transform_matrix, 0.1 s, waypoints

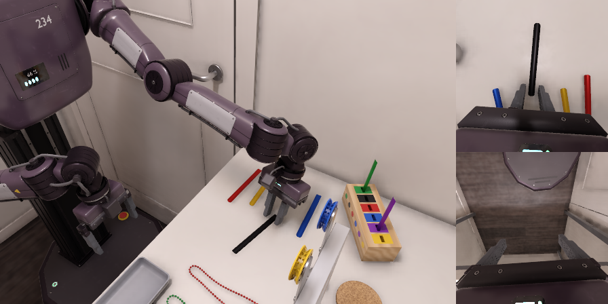R 330 -98 -9, 15 0 -99, 0 100 0, 110. L 655 116 14, -8 -25 -96, -96 29 0, 25. Camera 812 -366 663, -38 65 -66, 87 50 -1
right matrix: -0.988 0.001 0.154 0.330 0.001 1.000 0.001 -0.098 -0.154 0.001 -0.988 -0.009; gripper: 0.110
left matrix: -0.278 -0.957 -0.080 0.655 -0.924 0.290 -0.250 0.116 0.262 0.005 -0.965 0.014; gripper: 0.025

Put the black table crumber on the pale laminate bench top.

right matrix: -0.988 0.001 0.151 0.330 0.001 1.000 0.001 -0.098 -0.151 0.001 -0.988 -0.008
left matrix: -0.280 -0.957 -0.080 0.659 -0.923 0.291 -0.250 0.119 0.263 0.004 -0.965 0.029
